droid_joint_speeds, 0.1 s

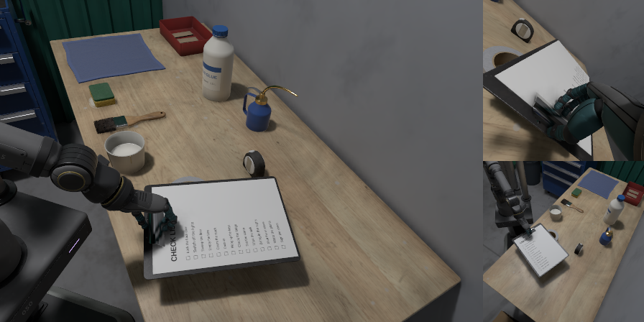R joints -24 -17 0 138 -6 19 9, 385 149 107, 6 3 -100, 94 34 7, 28, tips 12 15 105, 23 55 105, 4 57 106. Torso joints 516. Camera 608 -216 717, -12 70 -70, 96 27 11

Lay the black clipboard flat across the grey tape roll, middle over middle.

[-0.57, -0.07, -0.60, 0.02, 0.40, 0.05, -0.78, 0.83, 0.000, 0.000, 0.000, 0.000, 0.000, 0.000, 0.000, 0.000, 0.000, 0.000]
